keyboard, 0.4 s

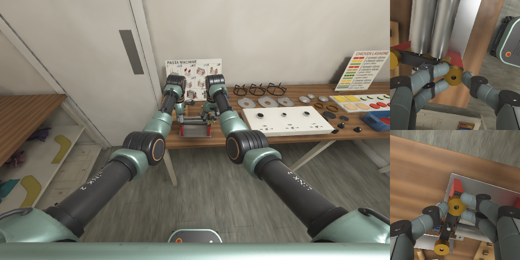R 85 539 532, 0 100 0, -94 0 -34, 14, tips 0 -16 145, 12 15 146, -12 15 146. L -80 540 529, 0 100 0, 22 0 -97, 14, tips 0 16 145, 12 -15 146, -12 -15 146. Base. Head 0 49. Camera 671, 0 76 65, 100 0 0

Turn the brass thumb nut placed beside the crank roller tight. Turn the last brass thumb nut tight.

R> s1 e48 x14 thumb 0 -6 3 index 0 4 1 middle 0 3 2 L> a2 w1 e48 x14
